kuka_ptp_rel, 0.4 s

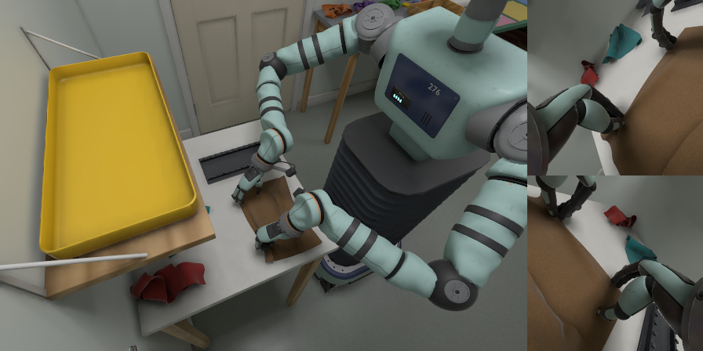R joints 63 39 -70 100 53 -82 94, 524 -66 18, -1 0 -100, 98 18 -1, 46, tips 13 10 104, 18 68 105, 3 69 106. L joints 51 37 -53 100 50 -85 81, 537 94 20, 0 0 -100, -99 17 0, 0, tips 11 -33 104, 15 -43 105, 3 -41 103. Torso joints 227. Base. Camera 676 338 709, -26 -54 -80, -92 40 3

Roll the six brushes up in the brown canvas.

R: PTP_REL {A1 -0.43, A2 -0.55, A3 -0.27, A4 -1.50, A5 -1.32, A6 1.66, A7 -1.05}
R: GRIP(46.3)
L: GRIP(0.5)
